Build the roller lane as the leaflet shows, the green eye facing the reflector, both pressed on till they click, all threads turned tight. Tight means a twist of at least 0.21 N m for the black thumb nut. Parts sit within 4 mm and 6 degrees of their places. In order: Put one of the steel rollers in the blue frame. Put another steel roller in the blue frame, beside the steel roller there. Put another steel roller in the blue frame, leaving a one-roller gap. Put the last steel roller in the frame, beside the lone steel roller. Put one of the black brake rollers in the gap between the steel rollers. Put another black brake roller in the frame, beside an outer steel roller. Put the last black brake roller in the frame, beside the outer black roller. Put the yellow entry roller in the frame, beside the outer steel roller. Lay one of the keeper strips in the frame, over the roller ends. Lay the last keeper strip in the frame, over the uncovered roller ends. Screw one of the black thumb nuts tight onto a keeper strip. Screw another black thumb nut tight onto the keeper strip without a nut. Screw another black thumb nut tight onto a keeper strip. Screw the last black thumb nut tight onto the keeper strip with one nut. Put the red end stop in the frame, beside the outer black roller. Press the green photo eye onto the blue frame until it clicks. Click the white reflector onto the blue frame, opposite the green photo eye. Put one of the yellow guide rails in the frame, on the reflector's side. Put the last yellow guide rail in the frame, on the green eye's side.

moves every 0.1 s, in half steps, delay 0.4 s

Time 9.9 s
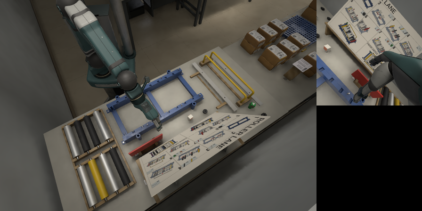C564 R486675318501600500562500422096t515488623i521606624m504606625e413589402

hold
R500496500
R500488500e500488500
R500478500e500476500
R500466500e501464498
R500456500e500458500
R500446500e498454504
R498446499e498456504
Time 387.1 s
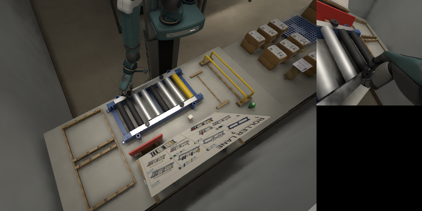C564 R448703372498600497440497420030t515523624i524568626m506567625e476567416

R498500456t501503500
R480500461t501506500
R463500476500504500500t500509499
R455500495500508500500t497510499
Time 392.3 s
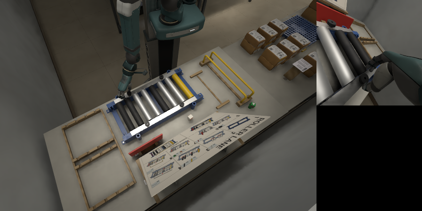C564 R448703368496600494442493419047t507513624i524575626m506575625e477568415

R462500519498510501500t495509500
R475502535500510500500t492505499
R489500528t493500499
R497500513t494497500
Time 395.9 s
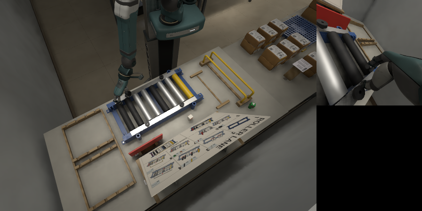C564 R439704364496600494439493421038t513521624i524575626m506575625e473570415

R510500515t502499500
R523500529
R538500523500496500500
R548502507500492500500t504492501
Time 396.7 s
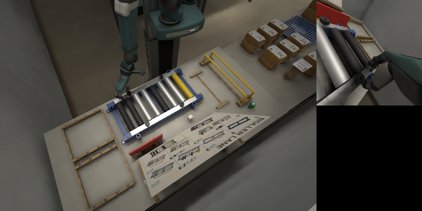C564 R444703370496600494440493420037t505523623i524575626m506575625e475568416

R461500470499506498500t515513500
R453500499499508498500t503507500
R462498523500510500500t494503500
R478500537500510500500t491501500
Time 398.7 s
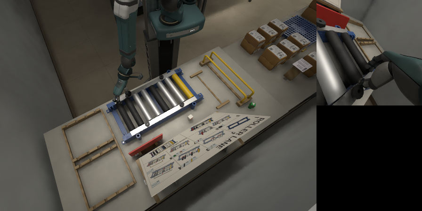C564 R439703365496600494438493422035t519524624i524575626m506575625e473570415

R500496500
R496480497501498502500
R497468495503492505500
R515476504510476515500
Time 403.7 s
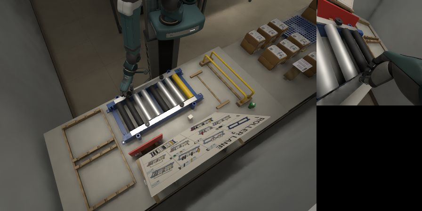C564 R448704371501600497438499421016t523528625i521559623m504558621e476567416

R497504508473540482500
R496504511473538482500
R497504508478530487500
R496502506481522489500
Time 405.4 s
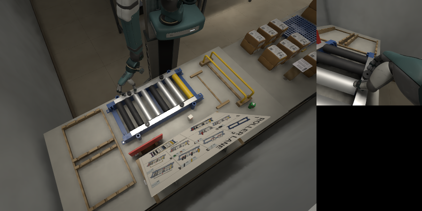C564 R448705372515590459407499463053t530508623i520576621m504576617e472572415

R502502499500500500500m501499504
Rm501499504
R504504498503498501500t500501500m501500504
R504504494512488505500m500502503
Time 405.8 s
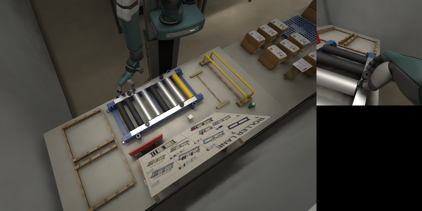C564 R447704372515590459407499464040t521518625i521574625m504573624e472571415

R504502491521474510500m500504501
R505502488530462516500m499507498
R507500487535452521500m498509496
R507498487535446525500m498509496
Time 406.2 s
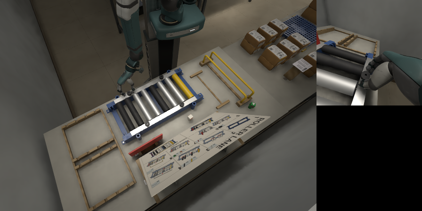C564 R447704373514591460407498462037t520520625i521573625m505571627e472570416

R506496490531444527500m500500499
R507498492526444530500m501495502
R508500494523444533500i501501500m501494502
R509502496520444535500
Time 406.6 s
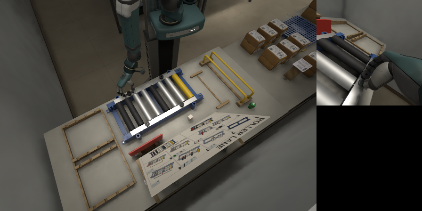C564 R448704372510598485422498437040t520520625i521573625m503577624e475568417

R509502496515448535500i502504500
R510502497511458530500i502506501
R508502498507468523500i501507501
R504502498504482513500i500506501
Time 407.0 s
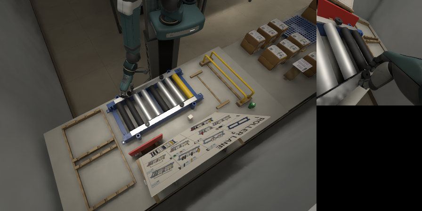C564 R448704372489599503454498411037t520520625i521571625m504574625e477567416

Ri499504501
Ri498502501
R500502500500500500500i498499500
Ri498497499
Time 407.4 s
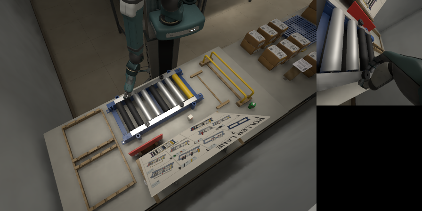C564 R448704371468595505481498402039t520520625i522575626m504573625e478567414

Ri499496499
Ri501496499
Ri502499500
Ri501501500
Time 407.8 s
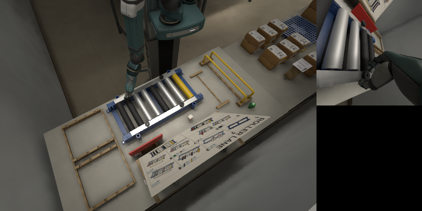C564 R449704371467594505482498402038t520520625i520574626m504573625e478568414

Rt500515500i501489501m500487501
Rt502532494i500477493m501478491
Rt503536488i500477492m501478490
Rt503542480i498478491m501480488
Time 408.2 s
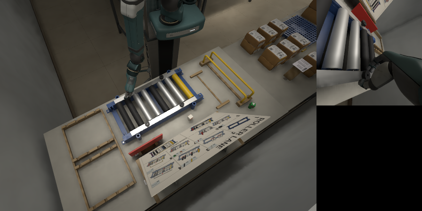C564 R449704371467594505482499402037t520520625i521571625m504573625e478568414

Rt503542479i497478490m501480487
Rt503541480
hold
hold
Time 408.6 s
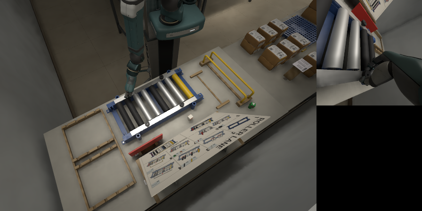C564 R448704372468594505482499402017t521529625i523563625m504560622e478568414

Rm502481488
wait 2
R496498497495510494500
R495498498493520486500
R493498499492530479500
R491498500489536474500
R491498500487540473500
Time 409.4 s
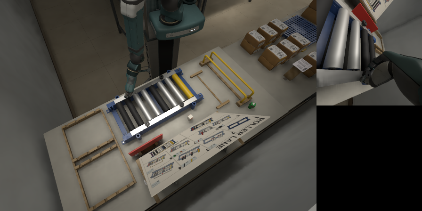C564 R449704372468595505482499402017t521529625i521563625m503559622e478568414

R491498500485542474500
R492498502483544475500
R493498504481544476500
R493500504479544477500
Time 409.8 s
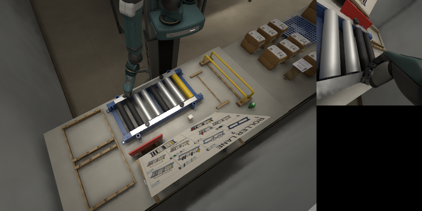C564 R449704371485599505461499408017t516528625i521562624m503559621e477567415

R493500504479542479500
R494500505477542480500
R495502507475542481500
R496502509471542483500
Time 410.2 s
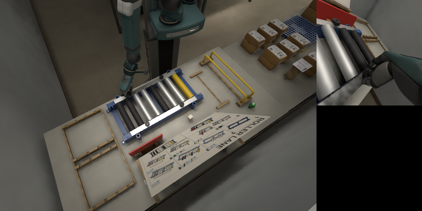C564 R448705371503600496435499424017t511528625i521561624m503559621e476567416

R496504509471538483500
R496504506476530487500
R497504504481522489500
R497504504488514495500
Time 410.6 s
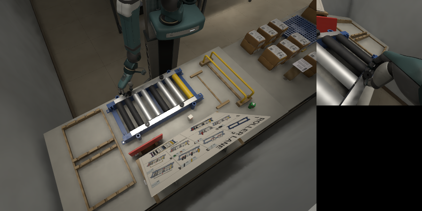C564 R448704372513596477416498445016t506529624i521560624m503559620e474569416

hold
R498504501496504500500
hold
hold
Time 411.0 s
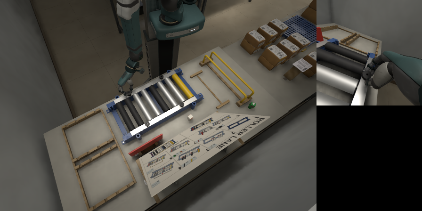C564 R448704372516591461408500462013t503531623i522561624m503558620e472571415

Rt519518495i499497498m500498498
Rt517480502i500511499m500511498
Rt517477500i499511498m501511497
Rt517480500i498511498m502511497
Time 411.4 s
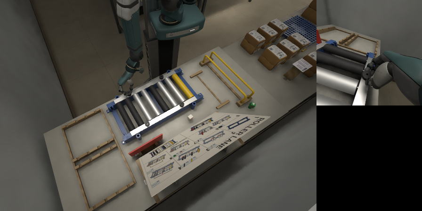C564 R448704372516590460407500463013t503532623i522562625m503558620e472571415

Rt508490499i499507500m501512502
Rt501504501i500501502m500505506
Rt497509501i501497502m500499505
Rt497509501i500496502m500497505
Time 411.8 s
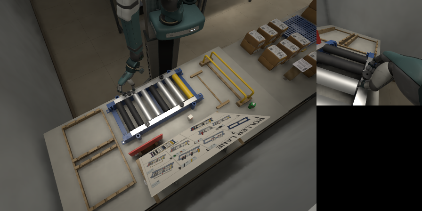C564 R448705372515590459407499463044t521512624i521573623m504569617e472572415

hold
Rm500499504
Rm499499504
Rm499500504
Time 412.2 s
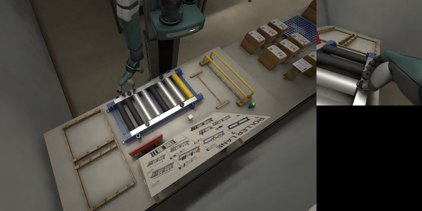C564 R448705372515590459407499464041t522518625i521574625m504573623e472572415

R504506498503498501500m499502503
R504506496513488505500t500501500m499504501
R504504491522474509500m499506499
R505502488530462516500m499508497
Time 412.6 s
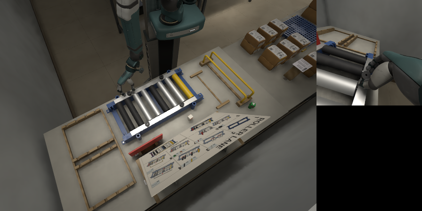C564 R447704372514590458407498464037t521519625i521572626m504571627e471571415

R505500488535452521500m500509496
R505498488535446525500m501504497
R507496492531444527500m501497501
R506498495527444531500m501495503
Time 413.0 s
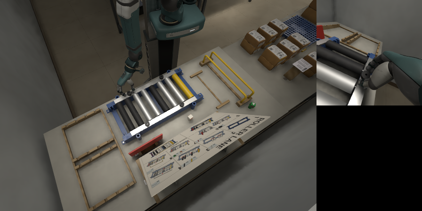C564 R447704372513595473414497449038t521520625i521572626m503575625e473569416

R506500495523444533500m500495502
R508500494520444535500i502502500
R511502495515448535500i503504500
R510502497511458530500i503507500
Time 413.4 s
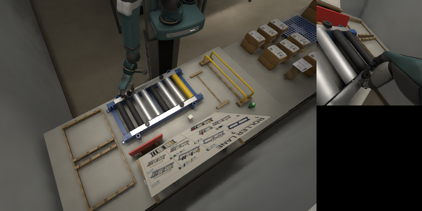C564 R448704372499600499441498419038t521520625i520571625m504576625e476567416

R506502499507468523500i502508500
R504502498504482513500i500507501
Ri498504501
Ri496501501
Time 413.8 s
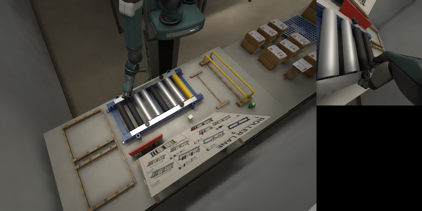C564 R448704372474596505474498404037t521520625i523572625m504573625e478567415

Ri496498501
Ri497495501
Ri499493500
Ri502493499
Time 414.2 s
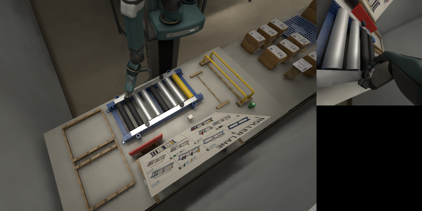C564 R449704371467594505482498402039t521520625i521576626m504573625e478567414

Ri504496498
Ri503502499
Ri501505500
hold
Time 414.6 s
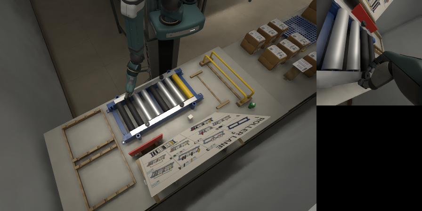C564 R449704371467594505482499402036t521520625i519568626m504573625e478568414

hold
hold
Rt499514500i500489501m500486500
Rt501532494i499477493m501478491
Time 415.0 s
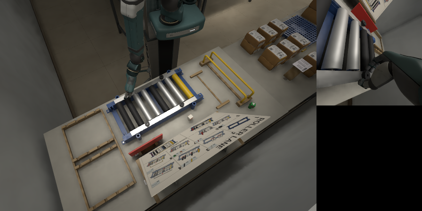C564 R448704371468594505482499402037t521520625i522571625m504573625e478568414

Rt503537488i499494500m501478490
Rt501507499i499482494m501480488
Rt503526493i499478491m501480488
Rt504542479m501480487
Rt504546477i497483492m502485489
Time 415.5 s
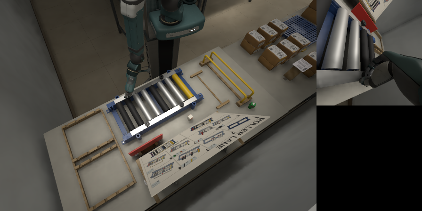C564 R449704372468595505482499402019t521528626i522563625m504561623e478568414

Rt503545478i496484493
Rt502543479i496481492
Rm500485491
Rt502542479
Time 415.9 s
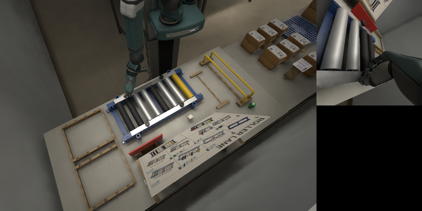C564 R448704371468595505481499402016t523527626i525561625m504556621e478567414

hold
R497500499498502501500t506541479
R496500497496510493500
R495500498493520486500
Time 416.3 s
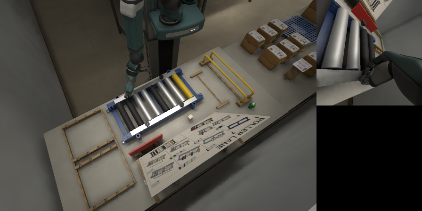C564 R449704372468595505482499402015t522529625i523563625m501557621e478568414

R494500496492530479500
R492498497489536474500t506540480
R491498500487540473500t508541479
R491500500485542474500
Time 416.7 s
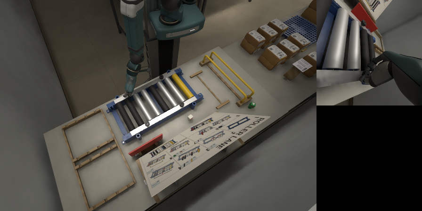C564 R449704372471596506478499403015t522530625i522563625m501557621e478567415

R491500500483544475500
R492500502483544475500
R490500503481544476500
R492502506478544478500
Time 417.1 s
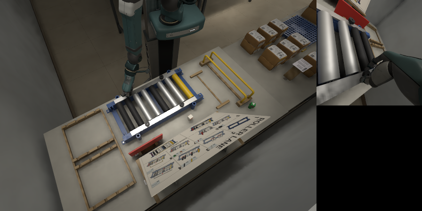C564 R449704372489599504455498411016t520529625i523562625m501557620e477567416

R498502514476544478500t497517488
R504502516474542479500t497514490m504489493
R504504516475540481500m504488492
R504506516476536483500t498513490m504487491
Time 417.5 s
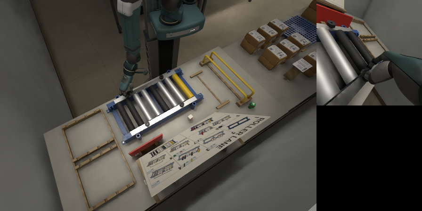C564 R447704370506599492430498429000t531558613i521556623m502553619e475568416

R506506517478528487500
R509506513483522488500
Rm503487491
R510506511498504496500
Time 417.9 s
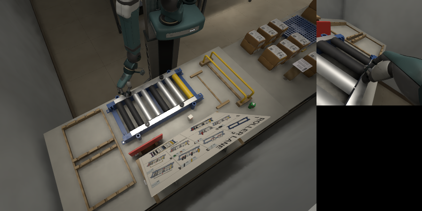C564 R447704371514594470412497452000t531559612i521555622m502553618e473570416

Rm503486491
hold
Rt493495505i500505503m499504502
Rt489463512i500517503m499514501
